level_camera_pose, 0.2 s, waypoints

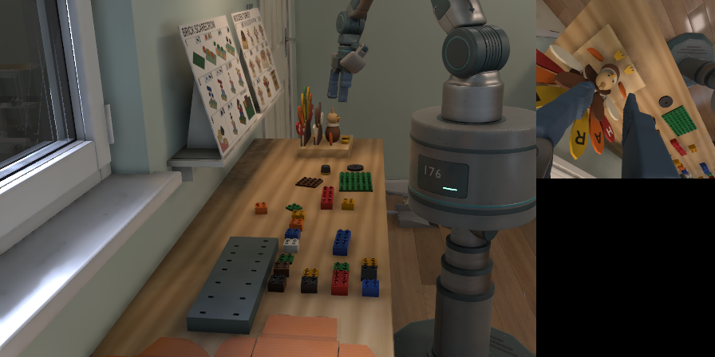R 236 377 1984, -13 99 -8, 47 -1 -88, 48. Base. Camera 569, -1 31 95, 100 4 0
R559594746487599492547499412048 B500500500

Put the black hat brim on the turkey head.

R561596735491599492547497412065
